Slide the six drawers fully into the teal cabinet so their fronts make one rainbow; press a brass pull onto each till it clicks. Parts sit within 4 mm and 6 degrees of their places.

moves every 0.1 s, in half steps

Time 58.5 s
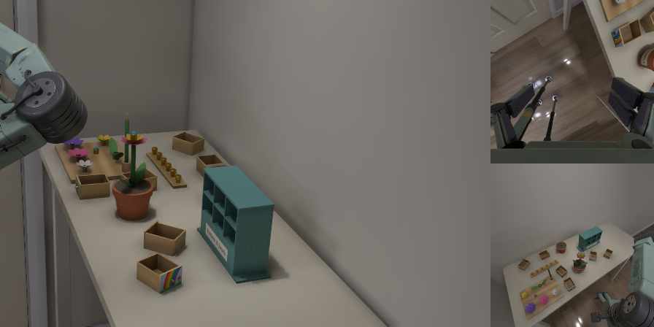C523 R372644604512599510599489490120e427605535

R500500500500500500460
R507502504500502500460
R516508509501502498460
R528516516504510493463
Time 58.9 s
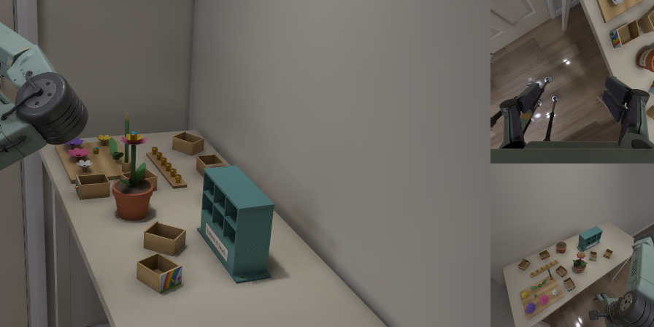C523 R375645606513598511599488489101e427605535

R539524520510524487500e500498496
R544530523517536480500e503508506
R546532524522544474500e498500508
R546530524527546474500e497502512
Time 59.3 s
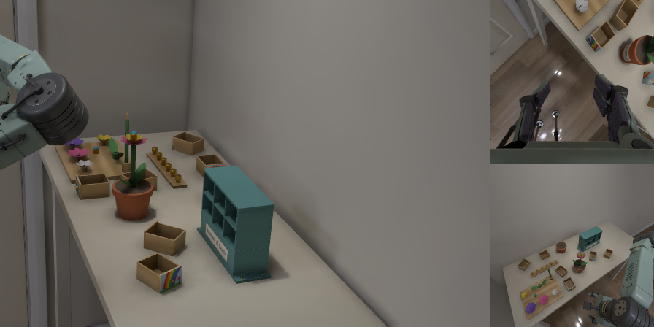C523 R384652611533593517588476459076e427605536

R546528524529546473500e500504516
R545530526533544475500e494494515
R545530526537544475500e492492514
R546530524539542476500e502516524
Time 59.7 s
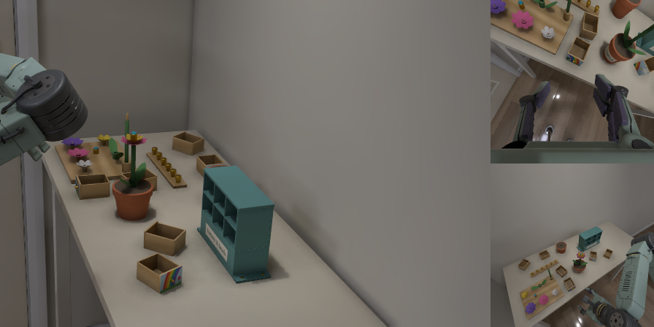C523 R394658616556580524565477427076e426605539

R548530525541540477500e504522530
R546530524543536478500e499510525
R543526522542530480500e497504521
R543526522532522484500
